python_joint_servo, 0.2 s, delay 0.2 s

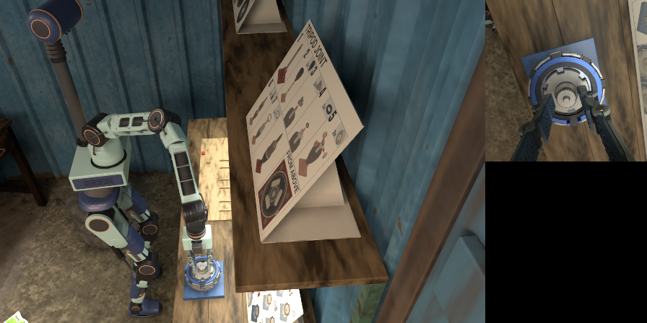R joints 30 65 -49 72 -131 -64 -167, 381 -508 916, 0 0 -100, 100 -8 0, 39. Torso joints 420. Base. Camera 434 -1378 2135, 9 75 -65, 99 -14 -2
arm.servo_j([0.519, 1.132, -0.846, 1.248, -2.288, -1.117, -2.918])
arm.gripper.move(0.039)
torso.move(0.420)
base.move(0.000, 0.000, 0.000)

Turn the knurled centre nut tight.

arm.servo_j([0.756, 0.988, -0.366, 1.244, -2.774, -0.969, -3.014])
